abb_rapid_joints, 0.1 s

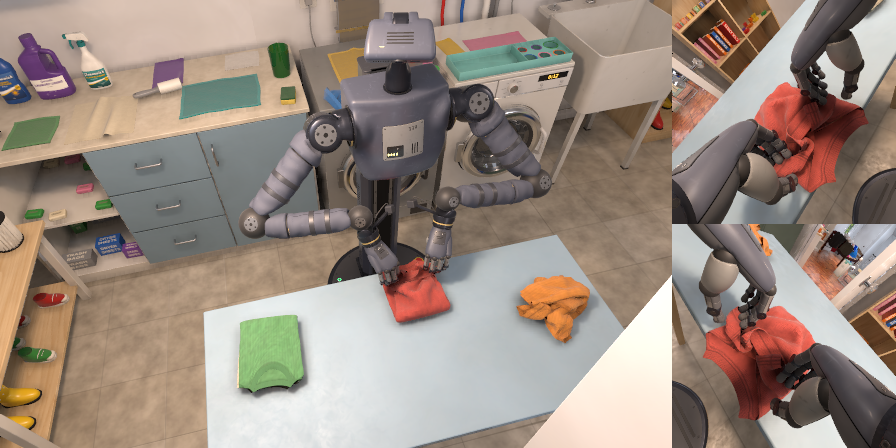R joints 28 51 -71 138 17 -72 57, 328 -105 49, -9 3 -100, 90 43 -6, 22, tips 15 28 124, 21 65 125, 4 65 125, -13 66 122, -28 67 109. L joints 35 36 -79 134 14 -81 62, 327 31 50, -8 -3 -100, -89 45 6, 22, tips 15 -28 124, 21 -65 125, 4 -65 125, -12 -66 122, -28 -67 109. Torso joints 730. Base. Camera 1116 -384 1237, -65 11 -75, 23 97 -6
T_ROB_R: MoveAbsJ [28.3,51.5,-71.1,138.1,17.2,-71.9,57.2], vmax, fine, tool0;
T_ROB_R: g_MoveTo 22.0;
T_ROB_R: Set_thumb [14.7,28.4,124.3];
T_ROB_R: Set_index [21.0,65.4,125.4];
T_ROB_R: Set_middle [3.9,65.4,125.1];
T_ROB_R: Set_ring [-12.9,66.1,121.6];
T_ROB_R: Set_little [-27.6,67.4,108.9];
T_ROB_L: MoveAbsJ [34.9,36.3,-78.7,133.6,14.4,-81.3,61.8], vmax, fine, tool0;
T_ROB_L: g_MoveTo 22.2;
T_ROB_L: Set_thumb [14.9,-28.1,124.1];
T_ROB_L: Set_index [21.0,-65.4,125.1];
T_ROB_L: Set_middle [3.8,-65.1,125.2];
T_ROB_L: Set_ring [-12.3,-66.1,121.8];
T_ROB_L: Set_little [-27.7,-67.4,109.4];
Set_torso [730.4];
Set_base [0.0,0.0,0.0];

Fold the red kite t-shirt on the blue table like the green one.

T_ROB_R: MoveAbsJ [30.2,50.3,-72.2,138.0,20.2,-74.6,57.2], vmax, fine, tool0;
T_ROB_R: g_MoveTo 22.3;
T_ROB_R: Set_thumb [14.8,28.7,124.3];
T_ROB_R: Set_index [20.9,64.9,125.4];
T_ROB_R: Set_middle [3.9,64.8,125.1];
T_ROB_R: Set_ring [-12.9,66.2,121.6];
T_ROB_R: Set_little [-27.6,67.2,108.9];
T_ROB_L: MoveAbsJ [35.2,35.1,-78.7,133.2,17.0,-83.4,61.5], vmax, fine, tool0;
T_ROB_L: g_MoveTo 22.4;
T_ROB_L: Set_thumb [15.0,-27.8,124.2];
T_ROB_L: Set_index [20.7,-64.8,125.1];
T_ROB_L: Set_middle [3.8,-65.3,125.2];
T_ROB_L: Set_ring [-12.3,-66.4,121.7];
T_ROB_L: Set_little [-27.7,-67.7,109.4];
Set_torso [731.6];
